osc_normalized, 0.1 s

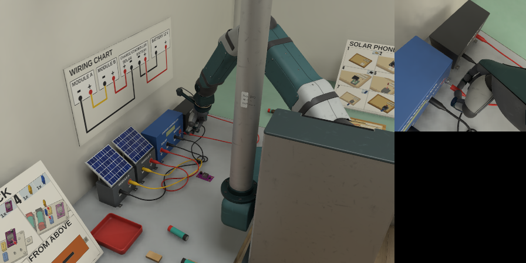R 376 513 37, -47 26 -84, 87 1 -48, 0, tips 18 34 107, 19 53 109, 7 45 63. Base. Camera -674 3 811, 76 35 -54, 41 -91 0

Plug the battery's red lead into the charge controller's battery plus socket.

[0.000, 0.016, -0.001, 0.000, 0.000, 0.000, 1.00, 0.000, 0.000, 0.000, 0.000, 0.000, 0.000, 0.000, 0.000, 0.000, 0.000, 0.000, 0.000]
